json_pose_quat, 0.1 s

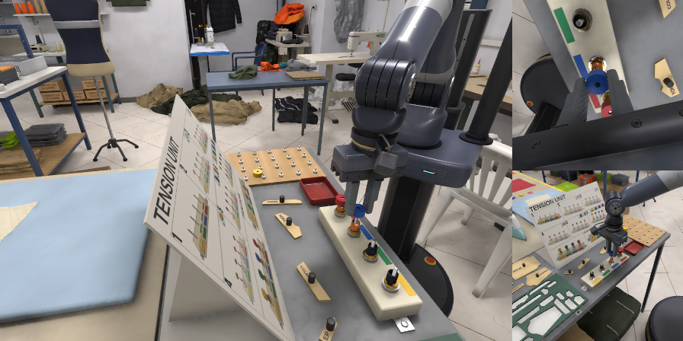R 585 45 96, 0 0 -100, 77 -63 0, 25. Base. Camera 1023 185 419, -64 -58 -50, -66 75 -2
{"arm": {"position": [0.585, 0.045, 0.096], "rotation": [0.001, 0.904, 0.429, 0.000], "gripper": 0.025}, "base": [0.000, 0.000, 0.000]}

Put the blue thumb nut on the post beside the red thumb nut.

{"arm": {"position": [0.585, 0.045, 0.085], "rotation": [0.001, 0.904, 0.428, 0.001], "gripper": 0.019}}
